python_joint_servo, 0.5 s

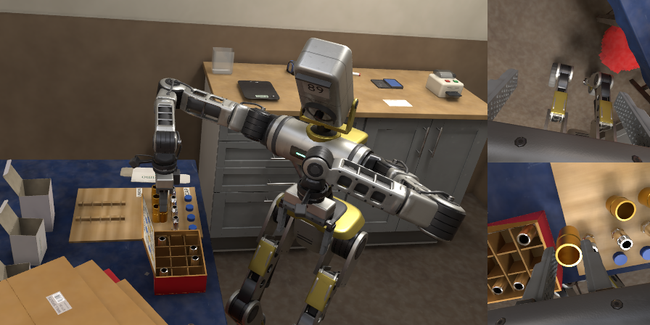R joints 116 69 -115 117 -83 85 -92, 381 -305 133, 1 0 -100, -69 -73 0, 28. L joints 111 42 -85 110 -68 102 -109, 376 147 263, 0 0 -100, 0 -100 0, 110. Torso joints 363. Base. Camera 1248 521 995, -72 -47 -50, -59 80 11
right.servo_j([2.021, 1.212, -2.010, 2.039, -1.444, 1.486, -1.599])
right.gripper.move(0.028)
left.servo_j([1.937, 0.732, -1.477, 1.921, -1.192, 1.787, -1.896])
left.gripper.move(0.110)
torso.move(0.363)
base.move(0.000, 0.000, 0.000)

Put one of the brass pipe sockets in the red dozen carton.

right.servo_j([1.937, 0.793, -1.963, 1.838, -1.357, 1.385, -1.413])
right.gripper.move(0.000)
left.servo_j([1.936, 0.733, -1.477, 1.923, -1.192, 1.786, -1.896])
